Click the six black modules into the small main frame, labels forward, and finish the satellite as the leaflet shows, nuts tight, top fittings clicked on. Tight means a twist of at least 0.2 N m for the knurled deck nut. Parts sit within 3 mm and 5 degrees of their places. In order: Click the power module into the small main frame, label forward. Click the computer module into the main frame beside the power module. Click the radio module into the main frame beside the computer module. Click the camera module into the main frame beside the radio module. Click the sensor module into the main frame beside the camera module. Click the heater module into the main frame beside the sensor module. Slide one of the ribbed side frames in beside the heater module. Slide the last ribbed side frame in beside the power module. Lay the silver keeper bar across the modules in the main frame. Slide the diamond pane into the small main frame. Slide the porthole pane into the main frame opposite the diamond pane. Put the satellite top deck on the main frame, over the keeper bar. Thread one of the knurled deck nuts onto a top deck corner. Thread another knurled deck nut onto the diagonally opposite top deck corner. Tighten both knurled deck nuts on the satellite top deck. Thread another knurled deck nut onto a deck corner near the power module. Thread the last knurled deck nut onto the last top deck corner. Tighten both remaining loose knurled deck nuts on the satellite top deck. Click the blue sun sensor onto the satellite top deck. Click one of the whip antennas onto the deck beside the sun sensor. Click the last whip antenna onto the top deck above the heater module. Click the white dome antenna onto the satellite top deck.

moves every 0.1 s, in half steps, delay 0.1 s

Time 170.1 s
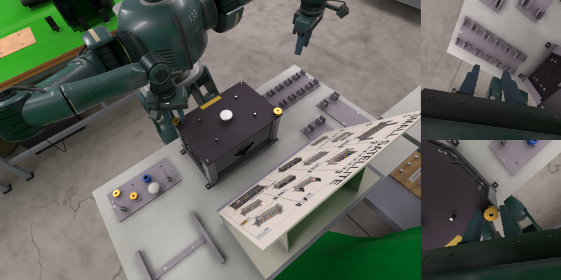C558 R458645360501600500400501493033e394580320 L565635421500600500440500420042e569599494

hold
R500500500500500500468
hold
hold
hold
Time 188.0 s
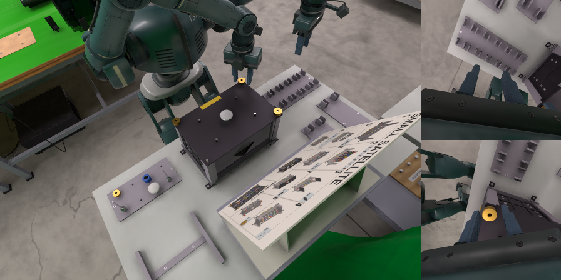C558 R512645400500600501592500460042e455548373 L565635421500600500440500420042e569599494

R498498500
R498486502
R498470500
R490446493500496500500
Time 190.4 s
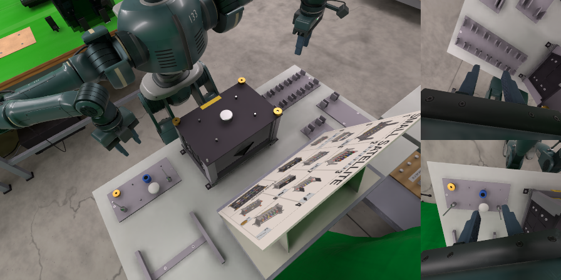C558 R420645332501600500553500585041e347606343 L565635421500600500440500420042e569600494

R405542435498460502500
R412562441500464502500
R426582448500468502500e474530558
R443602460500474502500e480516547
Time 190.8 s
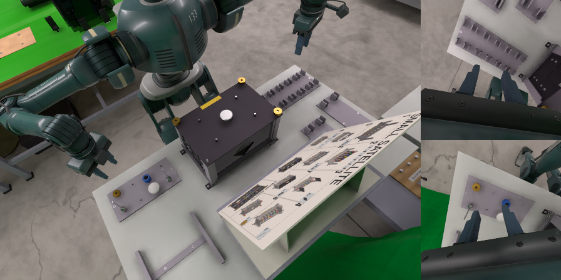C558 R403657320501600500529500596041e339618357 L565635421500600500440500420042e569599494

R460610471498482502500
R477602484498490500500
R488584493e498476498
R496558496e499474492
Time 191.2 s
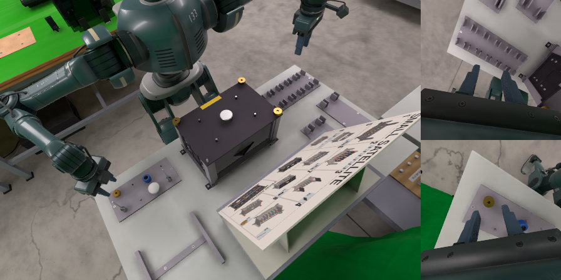C558 R397678316501600500520500598041e337617361 L565635421500600500440500420042e569599494

R500534498e501484492
R500518500e505492492
R500510500
hold
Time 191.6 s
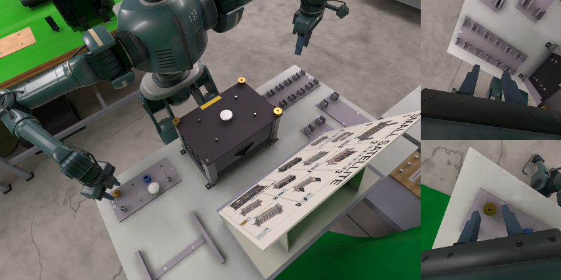C558 R397683315500600500520500598041e337615360 L565635421500600500440500420042e569599494

hold
hold
R500510498
R500518496498498502500
R498522498
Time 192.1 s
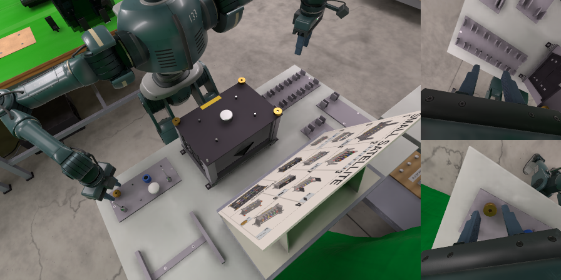C558 R397685315501600499520500598041e337614359 L565635421500600500440500420042e569599494

R498520500e503490492
R498514500e500486494
Re500496498
hold
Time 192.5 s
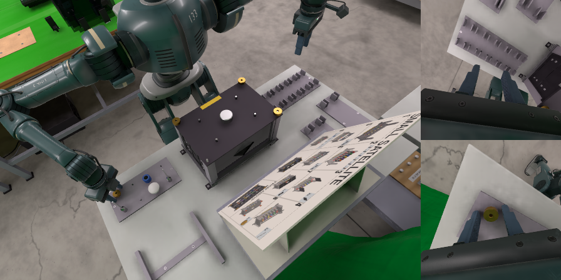C558 R397688315500600499519501598041e338612358 L565635421500600500440500420042e569599494

hold
R502500500500500500460
hold
R500500500
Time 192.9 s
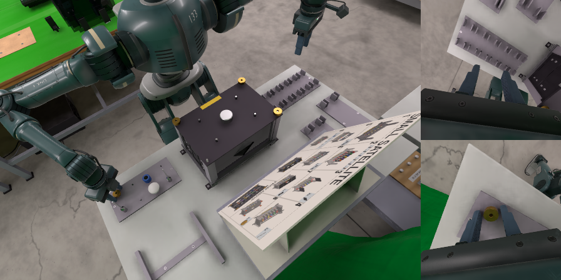C558 R397688315500600499519501598032e338613358 L565635421500600500440500420042e569599494

hold
R500498500 L500498500
R500486500 L498488498500498500500
R500470500 L492480497500496500500
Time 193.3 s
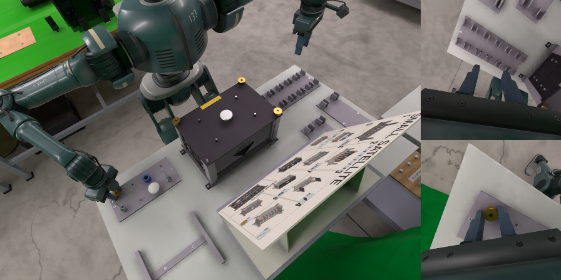C558 R397688315500600499519501598026e338613358 L565635421500600500440500420042e569599493

R504444500500498500500 L475482490500490500500
R510418501500492500500 L451492480500484500500
R520400501502478500500 L426498468500476500500
R534394503502462500500 L407504461500468500500
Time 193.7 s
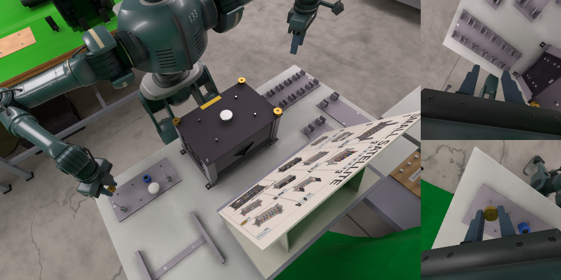C558 R399671315500600498512502599026e337613359 L555632417500600500450500414042e571595488

R552406504500444500500 L395506456500464500500e511440429
R566424505500430500500 L391504456500462502500
R574448506502420500500 L389504456500462502500
R578466506502416500500 L389506454500462502500
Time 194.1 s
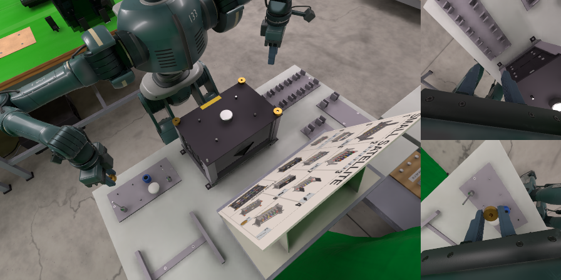C558 R412655317500600499464501593026e343608348 L533633407501600500475500403042e573581470

R582476506500414500500 L397514456500464502500
R584478506500412500500 L409522463500468502500e473448400
R582480506500412500500e561462440 L436540475500478502500
R582480506502410500500e566460443 L461554483498486502500
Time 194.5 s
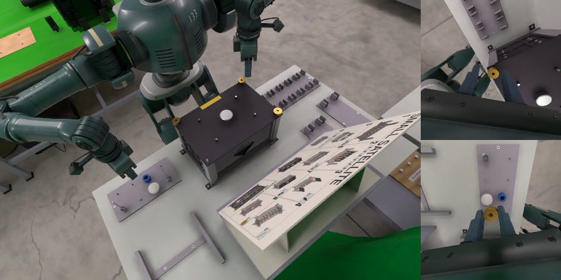C558 R427650318500600499420501560026e352603337 L516636400500600501495501400042e570572453

R584480506500410500500e568458449 L484548493
R584480506500412498500 L496532498
R582480506500412498500 L498518498
R582482506502412500500 L500510498500500500500
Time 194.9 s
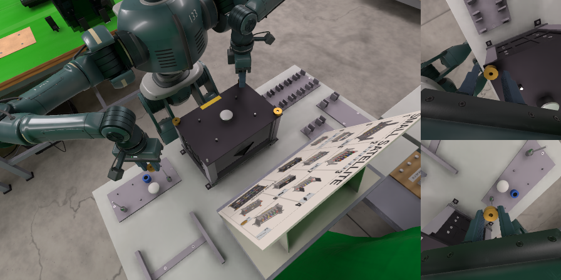C558 R445646320500600499400500498026e367595326 L512645399500600500499500400042e569572445

R582482506502412500500 L500504500
R582480506500412500500
R582480506500410498500e580476480
R582480506500410498500
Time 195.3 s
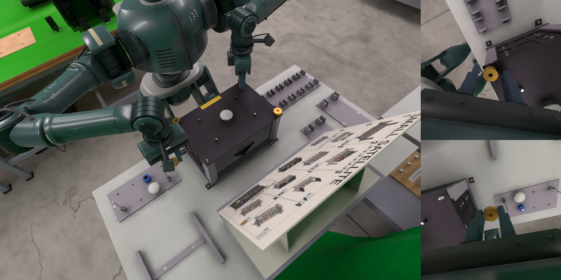C558 R465642322500600500428500431026e389589318 L512646398500600500500500400042e569573444

R580480506500414498500
R574484508500420500500
R560488504500434500500
R544494503500450498500
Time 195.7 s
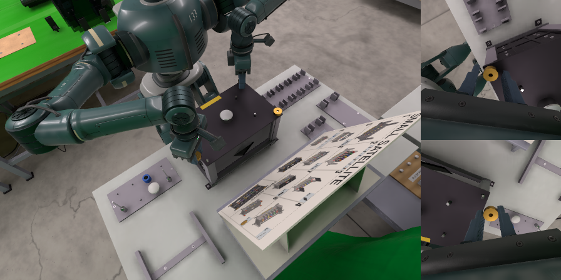C558 R479639324500600500472500404026e402587316 L512646398500600500499500400042e569573444

R526506502500472498500
R510516501498488500500
R502516500
R500510500
